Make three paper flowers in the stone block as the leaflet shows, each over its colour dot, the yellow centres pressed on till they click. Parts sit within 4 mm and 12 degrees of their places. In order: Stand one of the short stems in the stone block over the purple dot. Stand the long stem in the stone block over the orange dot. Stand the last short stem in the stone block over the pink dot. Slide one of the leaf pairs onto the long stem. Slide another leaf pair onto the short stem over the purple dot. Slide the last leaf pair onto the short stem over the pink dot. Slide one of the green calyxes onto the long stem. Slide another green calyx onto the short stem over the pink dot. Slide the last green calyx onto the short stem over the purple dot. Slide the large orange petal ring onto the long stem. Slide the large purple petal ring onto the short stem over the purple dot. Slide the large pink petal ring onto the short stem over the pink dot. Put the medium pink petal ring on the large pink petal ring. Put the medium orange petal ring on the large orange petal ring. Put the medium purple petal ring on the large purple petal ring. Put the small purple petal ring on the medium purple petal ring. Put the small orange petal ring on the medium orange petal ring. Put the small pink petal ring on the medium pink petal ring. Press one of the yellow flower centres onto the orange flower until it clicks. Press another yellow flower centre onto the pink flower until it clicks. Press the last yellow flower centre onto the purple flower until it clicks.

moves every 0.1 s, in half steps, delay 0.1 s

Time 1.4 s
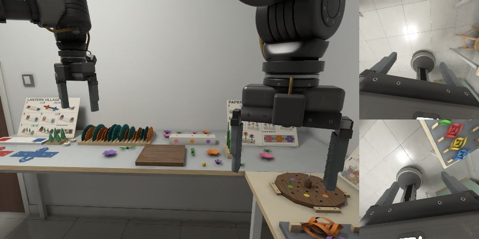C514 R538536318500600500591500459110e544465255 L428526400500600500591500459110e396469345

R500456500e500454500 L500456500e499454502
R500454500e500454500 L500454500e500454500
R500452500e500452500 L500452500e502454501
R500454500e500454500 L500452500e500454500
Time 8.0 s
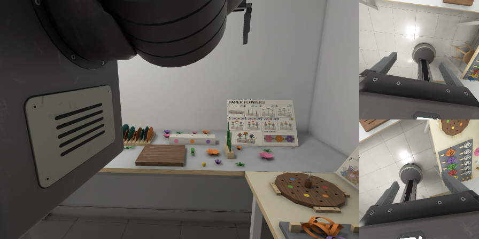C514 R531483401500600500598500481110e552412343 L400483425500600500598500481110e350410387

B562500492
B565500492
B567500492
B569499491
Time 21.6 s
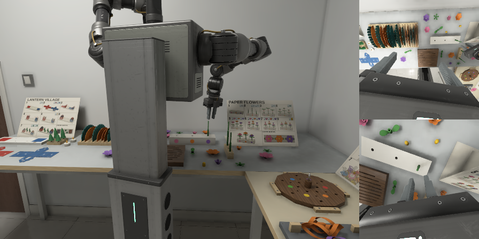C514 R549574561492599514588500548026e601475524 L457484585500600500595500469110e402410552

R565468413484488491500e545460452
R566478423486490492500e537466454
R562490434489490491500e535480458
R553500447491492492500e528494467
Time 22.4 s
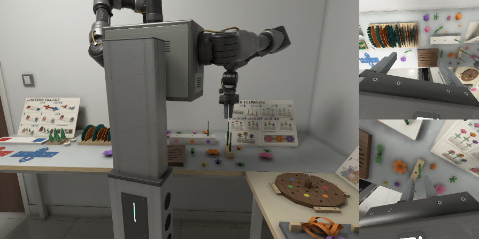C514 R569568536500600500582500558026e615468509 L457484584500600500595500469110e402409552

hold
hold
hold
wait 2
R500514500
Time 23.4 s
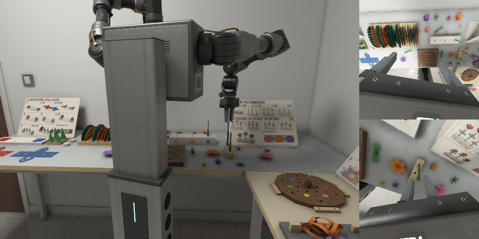C514 R570574536500600500582500558026e614473510 L457484584500600500595500469110e402409552

R500566500502500501500e494544510
R500550500e497530505
R498532499e499522502
R500518500
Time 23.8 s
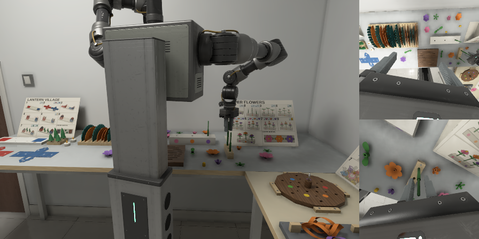C514 R570587536500600500582500558026e613482512 L458484585500600500595500469110e402410552

R500510500
hold
hold
R500500500500500500481
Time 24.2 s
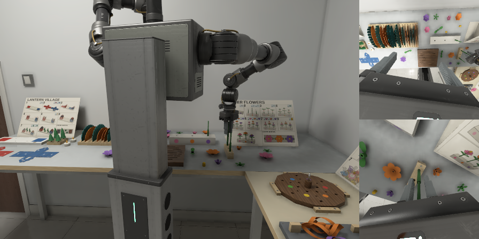C514 R570590536500600500582500558026e613484512 L457484584500600500595500469110e402409552

hold
hold
hold
hold
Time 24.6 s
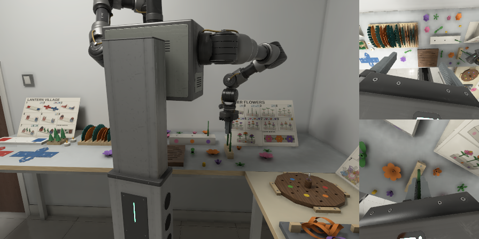C514 R570590536500600500582500558009e613484512 L457484584500600500595500469110e402409552

R498500499500500500497
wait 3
R500484500
R500468500
R499450502
R491446504
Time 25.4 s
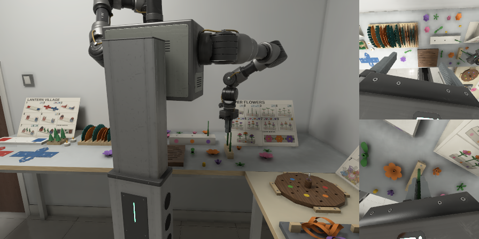C514 R570587536500600500581500558009e614482512 L457484585500600500595500469110e402409552

R470448517500496500500
R447458530500490500500
R427468544498484499500e438470562
R414472555498480499500
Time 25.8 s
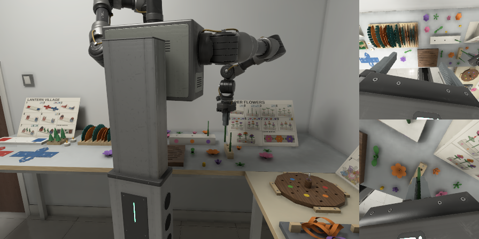C514 R565578539500600501580500560009e611476515 L458484584500600500595500469110e402409552

R408478561500480500500
R407482563500480500500
R410492566500478500500
R415498569500478500500e408498554
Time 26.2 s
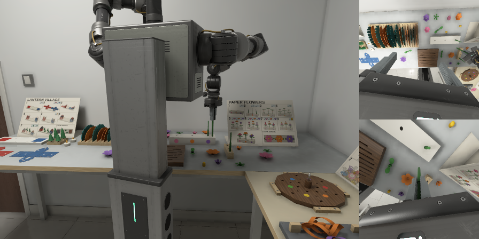C514 R547573551500600500571500570009e595472529 L457484585500600500595500469110e402409552

R424504570502480501500
R432506568502482501500
R445506554500486500500
R457504540500488500500
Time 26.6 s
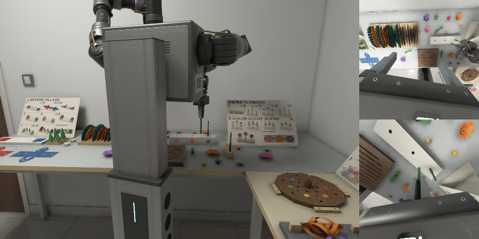C514 R532573564500600500561500580009e578473538 L457484585500600500595500469110e402410551

R472500526502492501500
R484500516
R492500509502498501500
R495500504
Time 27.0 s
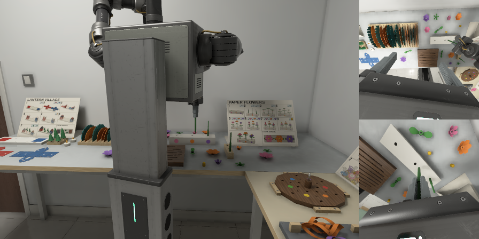C514 R525574570500600500556500583009e570474541 L457484584500600500595500469110e402410551

R496498503
hold
hold
hold
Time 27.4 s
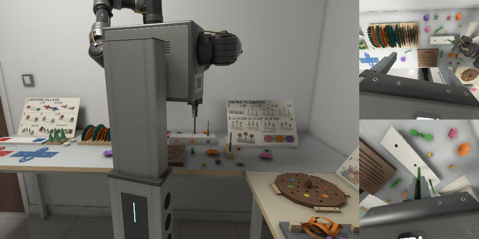C514 R524574571500600500555500583009e569474541 L457484584500600500595500469110e402410551

hold
R490504494
R478508490
R475516491
R483518493
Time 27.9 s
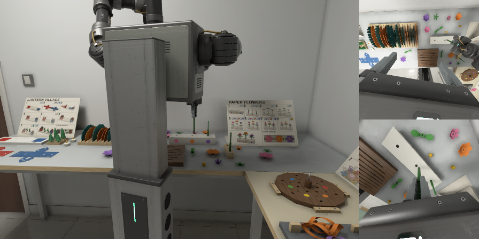C514 R523574570500600500555500583009e568475542 L458484584500600500595500469110e402410551

R491522495
R498522499
R502524501
R502528501e494512503
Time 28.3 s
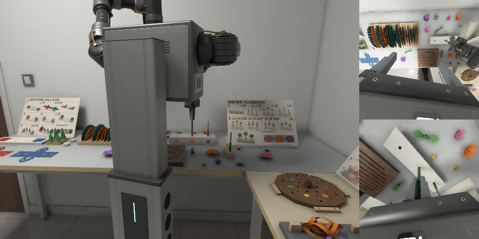C514 R520578569500600500555500583009e566478542 L457484584500600500595500469110e402410551

R501538498
R498542499
R498534499500500500504
R500520500
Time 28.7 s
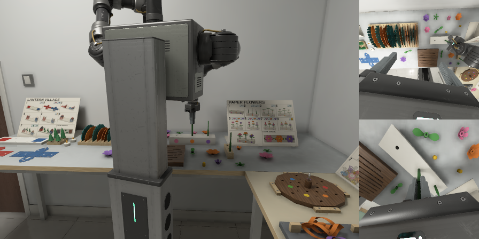C514 R520585569500600500555500583009e565483543 L457484584500600500595500469110e402409552

R502508501
hold
hold
hold
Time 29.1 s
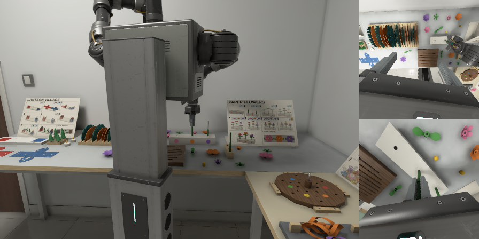C514 R520588569499600500555500583009e564485543 L457484584500600500595500469110e402409552

hold
hold
R500500500500500500517
hold
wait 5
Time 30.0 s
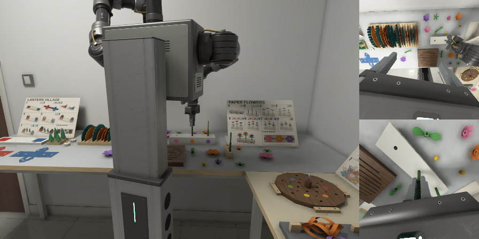C514 R520588569499600500555500583009e564485543 L457484584500600500595500469110e402409552

hold
R501490498
R501474498
R500448500
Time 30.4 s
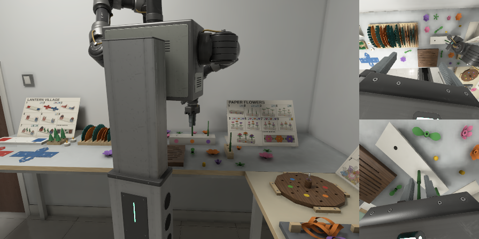C514 R520588569499600500555500583026e564484543 L457484584500600500595500469110e402409552

R500426500
R503420495500498500500
R510432490
R526450474500498500500e534456485
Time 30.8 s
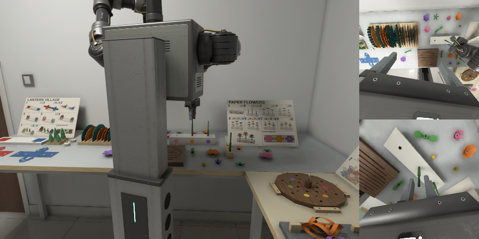C514 R521575569499600500555500584026e567476542 L457484584500600500595500469110e402409552

R549468450500496500500e558462475
R566482427498494499500
R577492412498494499500
R575504407500492500500
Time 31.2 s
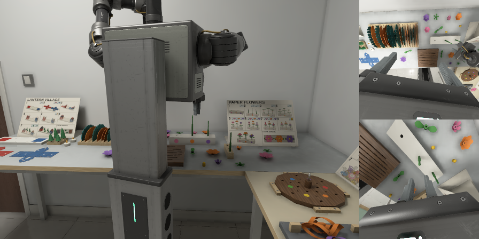C514 R529568560500600501553500585026e577468537 L457484585500600500595500469110e402410551

R570516399500492500500
R566522399498492499500
R566522402498494499500e569512454
R573520406498494499500
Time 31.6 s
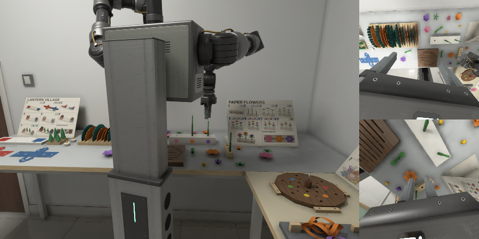C514 R543570541500600501548499588026e594470529 L458484584500600500595500469110e402410552

R579516409498492499500
R579516416498492499500
R576514426500494500500
R565516438500496500500
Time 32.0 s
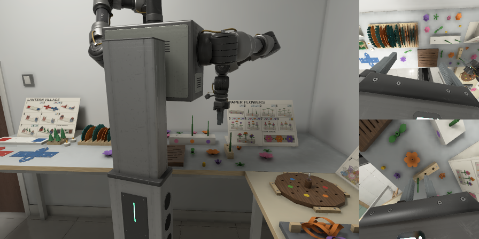C514 R558573524500600500544500590026e609473516 L457484584500600500595500469110e402409552

R548516456
R529516473498498499500
R514512487
R505508496
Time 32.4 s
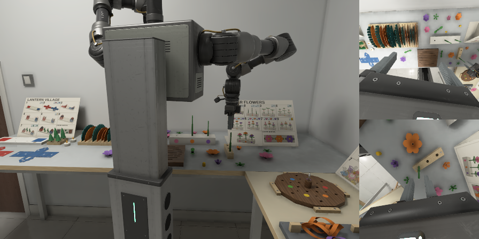C514 R568577514500600500542500591026e620476504 L458484584500600500595500469110e402409552

hold
hold
hold
hold
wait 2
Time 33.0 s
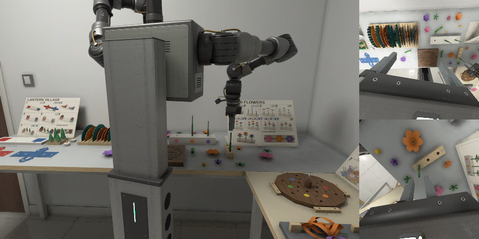C514 R569578513500600500542500591026e620477504 L457484584500600500595500469110e402409552

R499514502
R500530500e504540493
R500554500
R502570501
R502574501
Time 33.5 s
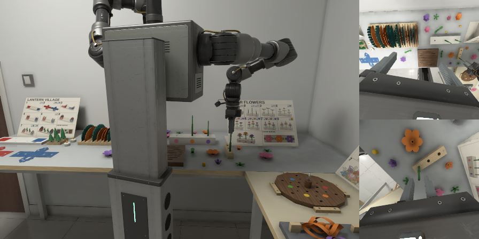C514 R569583514500600500542500591026e620484503 L457484584500600500595500469110e402410552

R500566500
R498550499
R498532499
R500518500
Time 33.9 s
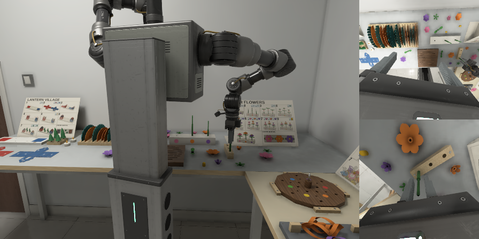C514 R569596514500600500542500591026e620495503 L457484584500600500595500469110e402410551

R500510500
hold
hold
hold
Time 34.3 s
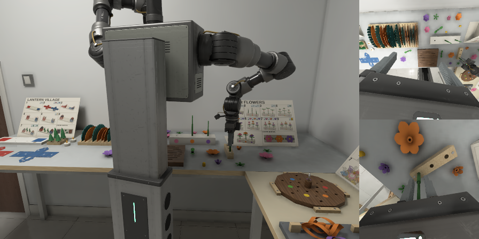C514 R569599514500600500542500591026e619497502 L457484584500600500595500469110e402410551

R500500500500500500480
hold
hold
hold
hold
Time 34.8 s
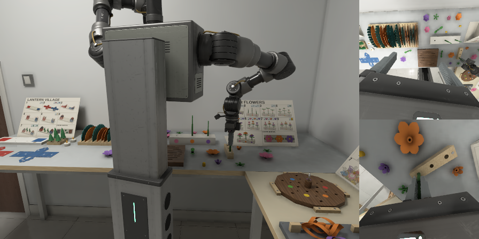C514 R569599514500600500542500591009e619497502 L457484584500600500595500469110e402410552

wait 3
R500482500
R498464499
R495450504e501458510
R485450510e492456523
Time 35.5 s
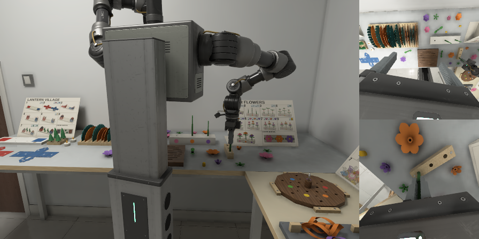C514 R569596514500600500542500591009e620495502 L458484584500600500595500469110e402410551

R464456528
R440468546
R418476564
R407478572500502500500
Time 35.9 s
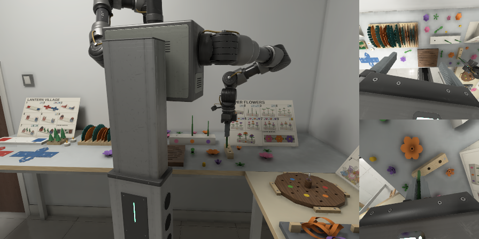C514 R562587518500600500542500591009e615488511 L458484584500600500595500469110e402410552

R404480572500504500500e409486584
R404482572500506500500e404484577
R403484571500508500500e406484569
R403486571502508501500e405488559
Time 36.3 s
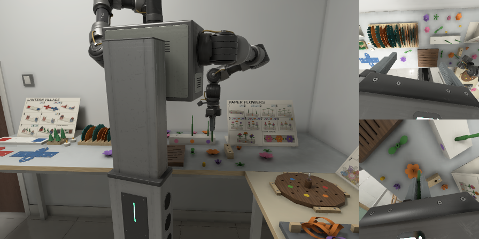C514 R544583533501600500544500590009e597485528 L457484585500600500595500469110e402409552

R402488569500506500500
R403490571500506500500
R404496577500508500500
R411502581502508501500
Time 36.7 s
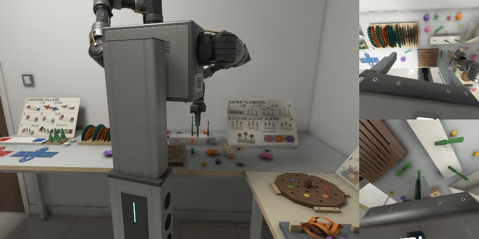C514 R524581547500600500548500588009e577483539 L457484584500600500595500469110e402410552

R419506583502506501500
R425506580502506501500e408506522
R439506569502506501500e421502513
R453504556
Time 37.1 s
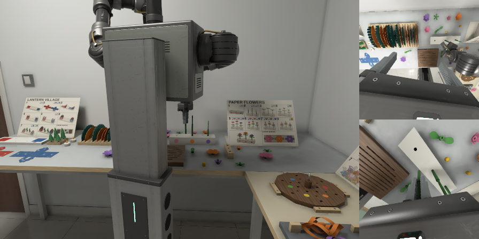C514 R508582563500600499552500585009e558485544 L457484584500600500595500469110e402410552

R470502538502502501500
R480500523502502501500
R490500513
R495500509
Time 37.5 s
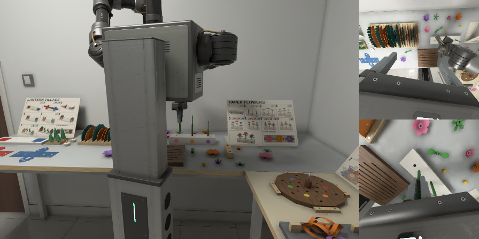C514 R500582572500600500554500584009e548486545 L457484585500600500595500469110e402410552

R498500503500500500500
hold
hold
hold
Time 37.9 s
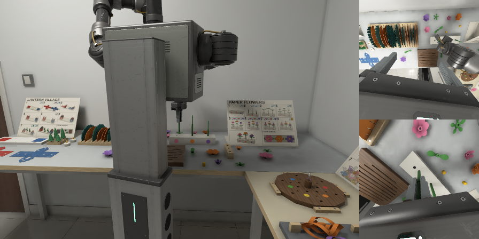C514 R500582573500600500555500584009e547486545 L457484584500600500595500469110e402410552

R500500500
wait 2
R487504495
R478508490
R476514489
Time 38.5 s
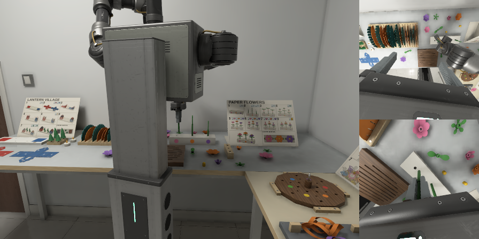C514 R498583572500600500555500584009e546486545 L457484584500600500595500469110e402410552

R485518494
R493522496
R498522499
R500524500
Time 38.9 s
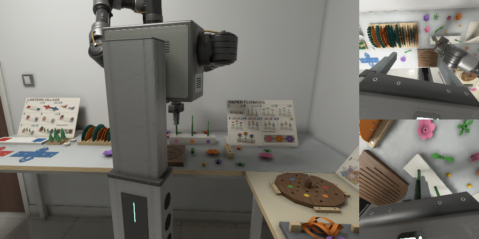C514 R495586571500600500555500584009e543489545 L457484584500600500595500469110e402410552

R500528500
R500538500
R500542500
R501534498
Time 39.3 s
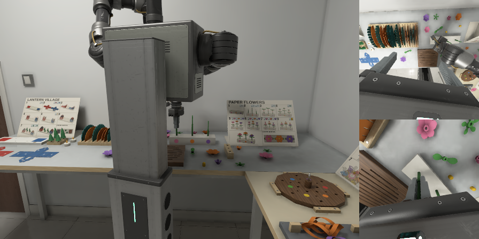C514 R495593571500600500555500584009e542493545 L457484584500600500595500469110e402410552

R502522501
hold
hold
hold
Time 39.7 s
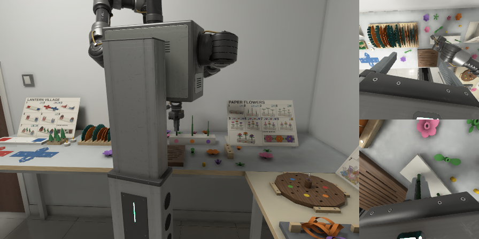C514 R495597571500600500555500584009e541497544 L457484584500600500595500469110e402410552

hold
R500500500500500500517
hold
hold
hold
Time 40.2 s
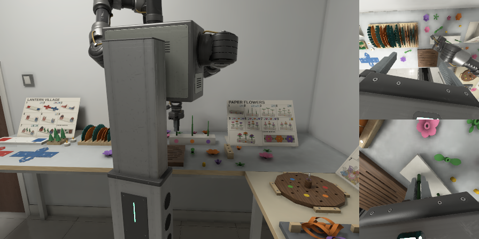C514 R495597571500600500555500584018e541497544 L457484584500600500595500469110e402410552

R500500500
hold
R500498500
R500482500
R500462500
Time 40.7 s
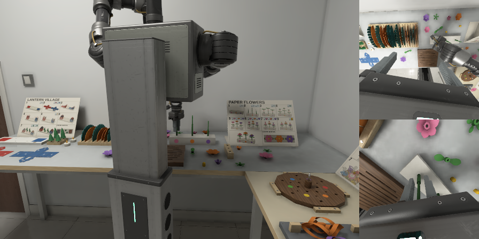C514 R495596571500600500555500584026e541497544 L457484584500600500595500469110e402410552

R500436500e513452505
R501420498e516440504 L501502498
R506420494e522440501 L506514501500502500500
R515438485500502500500e530454501 L515532506500506500500
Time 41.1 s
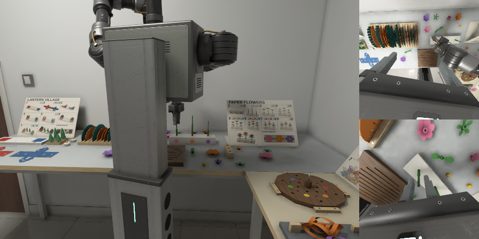C514 R496583571500600500555500584026e544489545 L457484584500600500595500468110e402410552

R534464464501512503500e559476497 L526558515500512500500
R552488444503522506500e591500489 L536578518500516500460
R564512423507530508500e609520481 L544594520500518500460
R562528411507534508500e598534477 L548600517500518500460
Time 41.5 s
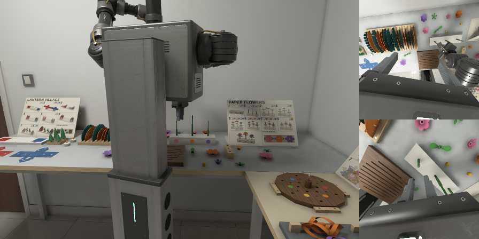C514 R503577563497600503563500578026e555483545 L462496587500600500592500461098e406414558

R551538400507536508500e583544475 L548602517500520500460e540566564
R538546400507536508500e564552476 L544604516501520498460
R532556403509534508500 L542606515501520498467
R530560409508534507500 L542604515501520498500
